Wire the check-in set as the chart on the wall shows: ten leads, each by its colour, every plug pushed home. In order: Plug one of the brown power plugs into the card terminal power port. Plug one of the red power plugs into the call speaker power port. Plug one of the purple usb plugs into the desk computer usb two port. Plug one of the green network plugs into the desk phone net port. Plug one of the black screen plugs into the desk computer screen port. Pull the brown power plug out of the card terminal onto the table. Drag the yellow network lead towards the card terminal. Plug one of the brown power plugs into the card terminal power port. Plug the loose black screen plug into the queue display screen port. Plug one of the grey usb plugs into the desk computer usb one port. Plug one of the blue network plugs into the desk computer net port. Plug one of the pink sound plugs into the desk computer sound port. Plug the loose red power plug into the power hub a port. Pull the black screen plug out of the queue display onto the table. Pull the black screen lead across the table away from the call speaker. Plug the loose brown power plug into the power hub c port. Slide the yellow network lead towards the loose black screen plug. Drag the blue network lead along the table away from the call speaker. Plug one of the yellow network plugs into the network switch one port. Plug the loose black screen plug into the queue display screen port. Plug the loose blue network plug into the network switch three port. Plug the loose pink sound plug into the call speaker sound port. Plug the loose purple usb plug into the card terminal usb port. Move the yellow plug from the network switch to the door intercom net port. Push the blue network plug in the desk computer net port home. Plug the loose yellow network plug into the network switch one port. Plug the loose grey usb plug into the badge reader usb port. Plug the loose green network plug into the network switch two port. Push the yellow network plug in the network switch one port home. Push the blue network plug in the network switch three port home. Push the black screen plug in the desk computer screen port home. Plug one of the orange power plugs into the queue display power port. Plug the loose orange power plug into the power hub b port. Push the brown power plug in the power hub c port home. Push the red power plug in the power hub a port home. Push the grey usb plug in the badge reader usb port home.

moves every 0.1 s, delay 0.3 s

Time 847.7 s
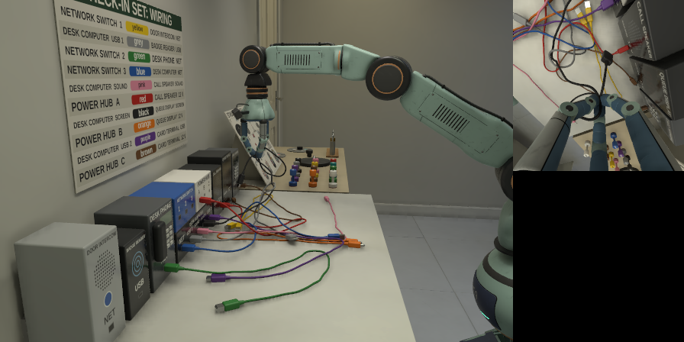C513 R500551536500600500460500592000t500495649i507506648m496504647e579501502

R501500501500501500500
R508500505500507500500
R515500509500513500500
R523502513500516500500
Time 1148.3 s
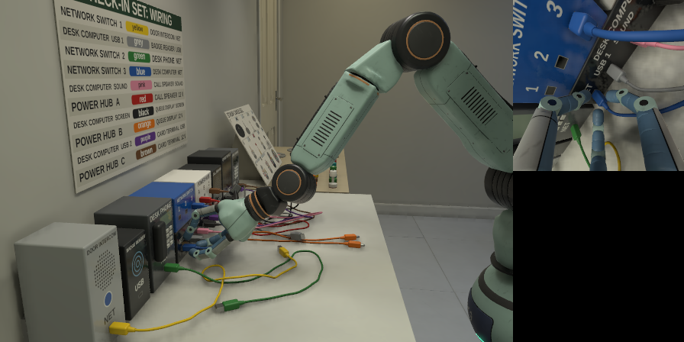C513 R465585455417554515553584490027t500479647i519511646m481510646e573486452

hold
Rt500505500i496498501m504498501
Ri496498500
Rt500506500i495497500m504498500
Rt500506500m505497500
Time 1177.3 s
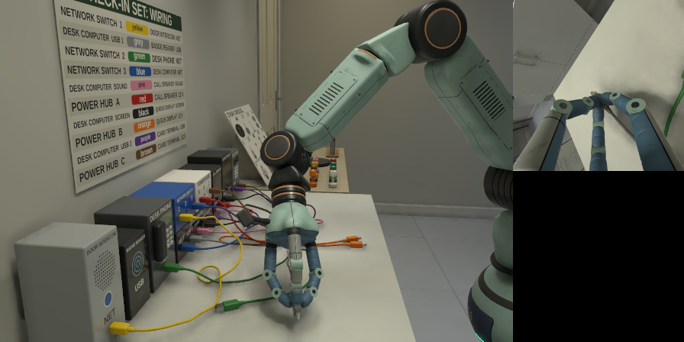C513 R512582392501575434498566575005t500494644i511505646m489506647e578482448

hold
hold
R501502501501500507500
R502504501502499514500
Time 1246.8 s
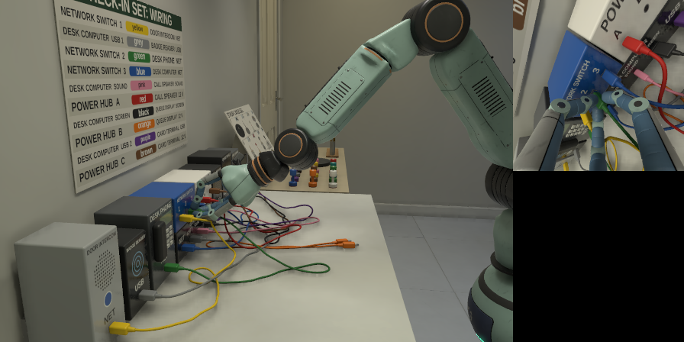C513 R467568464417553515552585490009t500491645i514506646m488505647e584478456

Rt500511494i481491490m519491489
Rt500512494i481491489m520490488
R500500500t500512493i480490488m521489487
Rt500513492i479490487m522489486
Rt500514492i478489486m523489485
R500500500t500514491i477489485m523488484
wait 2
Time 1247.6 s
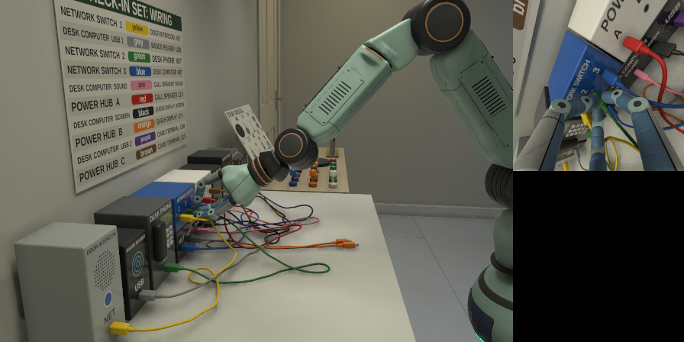C513 R467568464417553515552585490008t500492645i514506646m489505646e584477456

R498499500t500516491i474487483m526487482
R497498500t500517490i473487482m527486481
R497499500t500517489i472486480m528485479
R496500500t500517489
R495500500t500518489i471485479m529484478
R494500501t500518488i470485478m530483477
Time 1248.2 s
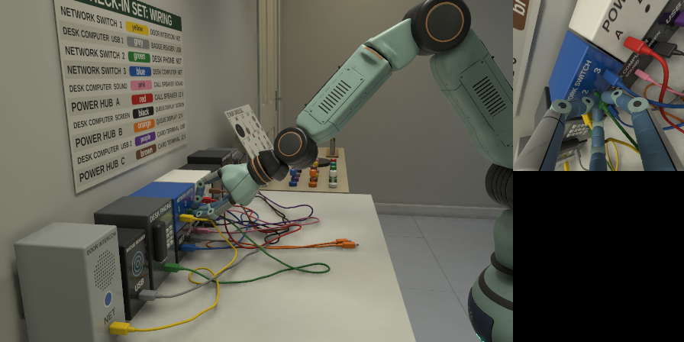C513 R467568464417553515552585490007t500494644i514506646m489506646e584477456

R494500502t500518488i469485477m531483476
R494500502t500517488i469485476m531483475
R493500502t500518488i468484475m532482474
R493500501t500518487i467484474m533482472
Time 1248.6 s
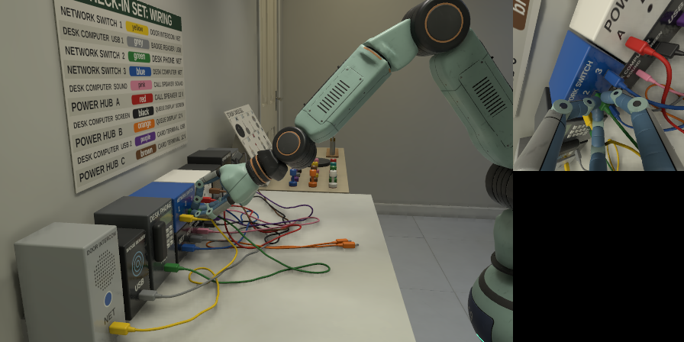C513 R466568464417553515552585490005t500496643i513505646m489505646e584478456

R494501500
R493502500t500517487i466484472m534482470
R493502501
R492503502t500518487i465483471m536482469
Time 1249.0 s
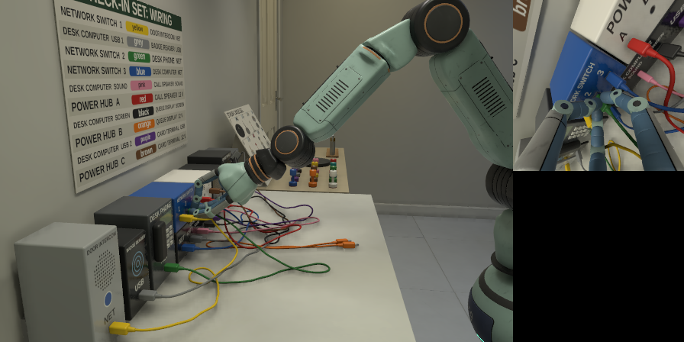C513 R465567464417553515552585490003t500498641i513504645m489504646e583478456

R492502502i464483470m536483468
R492502503
R492502502
R491502502
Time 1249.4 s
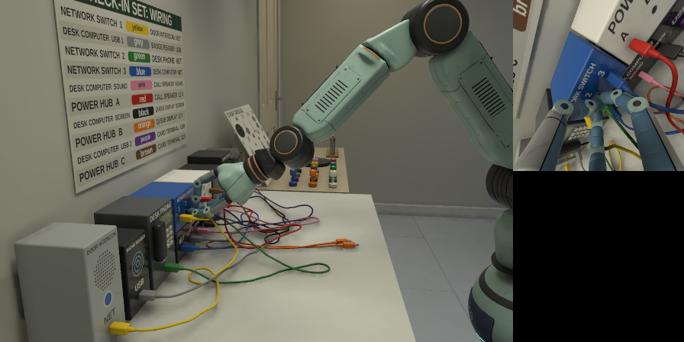C513 R465567464417553515552585490001t500500640i513504645m489504646e583478456

R491502501
R492503501
R494503501
hold
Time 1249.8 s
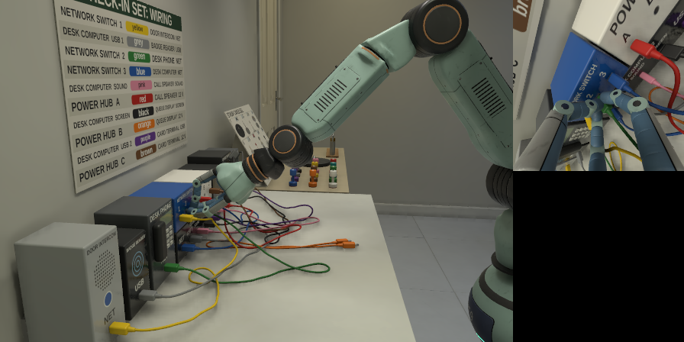C513 R464567464417553515552585490001t500500640i513504645m489504646e583479456

R497503501
R500503500
R501503500
hold
hold
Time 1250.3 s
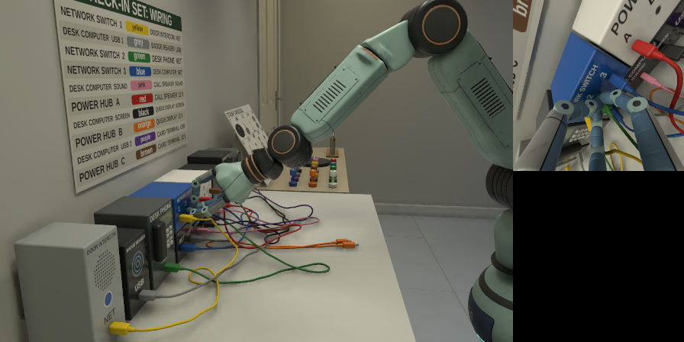C513 R464567464417553515552585490001t500500641i513503645m489503646e583478456

R500502500t500514490i472487480m529487478
R500501500t500505497i489495495m511495494
R500500500t500499500i501500500m499500500
R501498500t500497500i502502500m498502500
R502495500t500496500i503502500m497502500
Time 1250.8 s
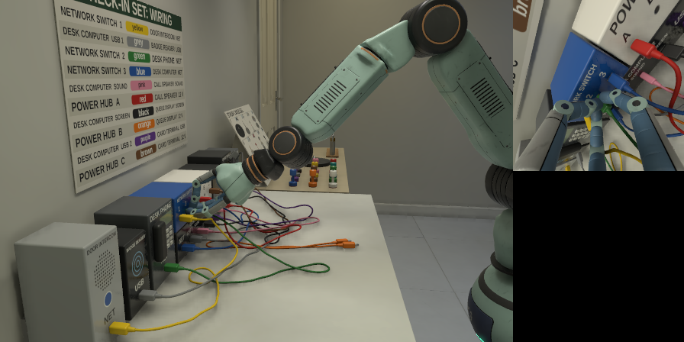C513 R464567464417553515552585490003t500498642i514503646m488503646e583478456

R503493500i503501499
R507490499
R510489498t500497501i501501500
R515490497t500493503i499502501m500502500
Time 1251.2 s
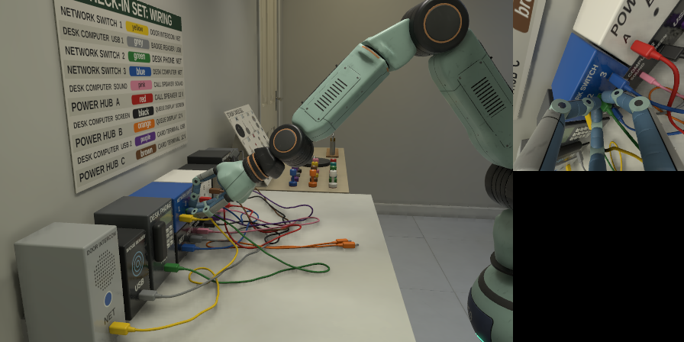C513 R465565464417553515552585490010t500494642i516505645m485505646e584477456

R517492497t500491503i499502501m500503500
R512496498t500492503i499502501m500503500
Rt500495502
hold
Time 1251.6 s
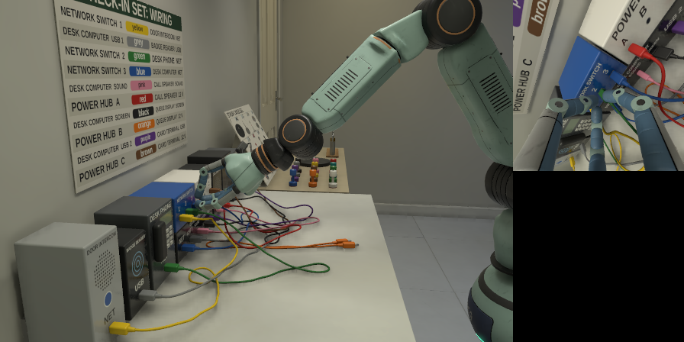C513 R471561463417553515552585490015t500488644i516507646m485507646e591473456

Rt500498501i500501500
Rm500501500
R500500495500500497500
R499500488499500495500
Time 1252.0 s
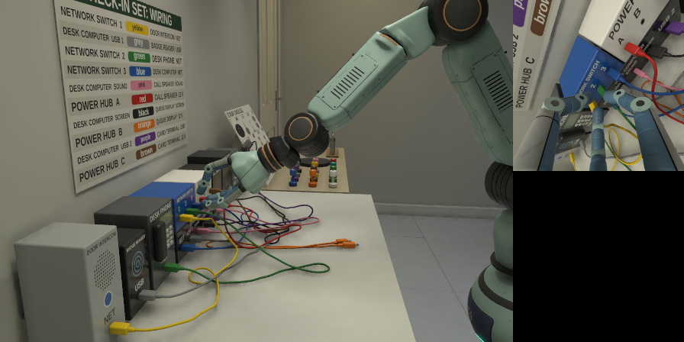C513 R472561463417553515552585490019t500483646i516508647m485508646e592473456

R497501482
R497504480
R496508484
R496512489
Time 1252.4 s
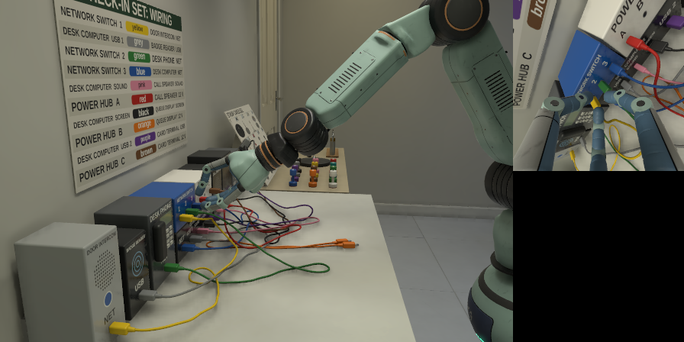C513 R471561458419557515556582490020t500482647i516509647m485509646e591473455

R496513495
R496512499t500505500i496498500m504498500
R496507500
R497503501t500501500i499499500m501499500
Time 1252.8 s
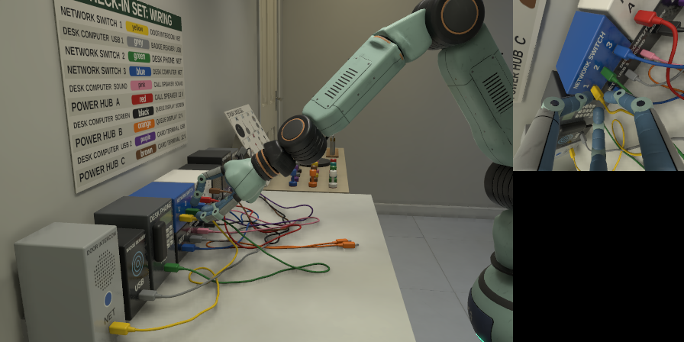C513 R470566453419557515556582490020t500482647i516509647m485509646e587475453

R498501501t500508496i489494494m510494494
R497500501t500501500i499500500m501499500
R496500500t500508497i490495495m510494495
R495500501t500513493i483490489m518490489
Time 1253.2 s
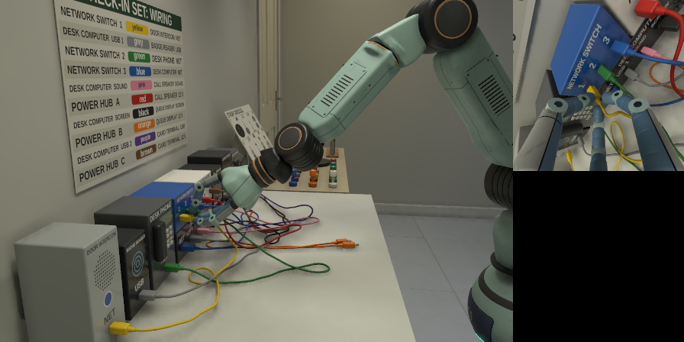C513 R468568453419557515556582490010t500487646i511506645m489507645e585477453

R494500501t500516490i479488485m521488485
R493500501t500510495i484491490m516491490
R492501501t500504499i489494494m511494494
R491500502500500500500t500499501i494497497m505497497
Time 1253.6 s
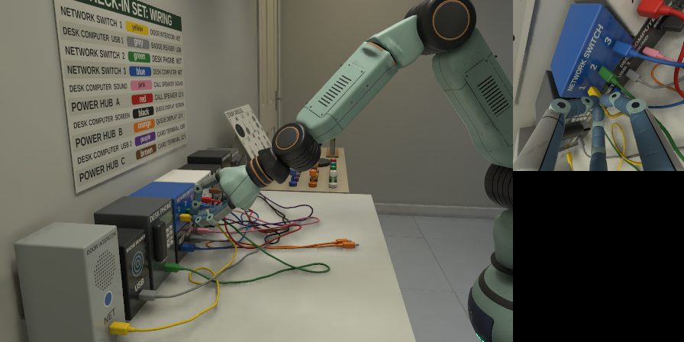C513 R467568453419557515556582489000t500495643i508505644m492505644e584477453

R490501502t500497501i496497498m504497498
R489502502
R489502502
Rt500500501
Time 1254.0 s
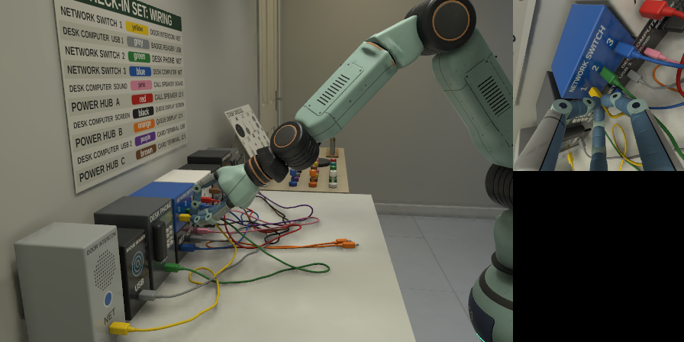C513 R467568453419557515556582489003t500495643i509507645m491507645e584478453

hold
R490501502
Rt500494502i501498501m498498501
hold
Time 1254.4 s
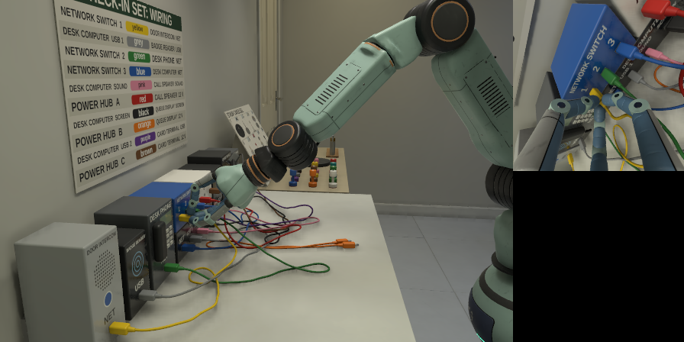C513 R466568453420558515557582489007t500493644i511508645m490508645e584478453

Rt500495502i501496502m498497502
Ri499495501m501496501
Ri497497500
Ri496498499m503498499
